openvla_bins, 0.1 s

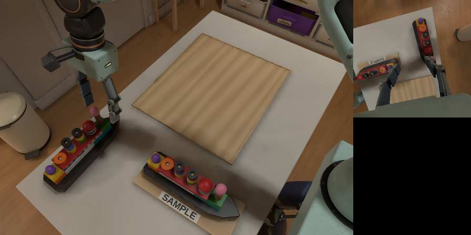R -189 -27 639, -9 67 74, -82 -48 33, 80. Base. Camera 767, -2 -55 -83

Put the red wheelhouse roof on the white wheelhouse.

done
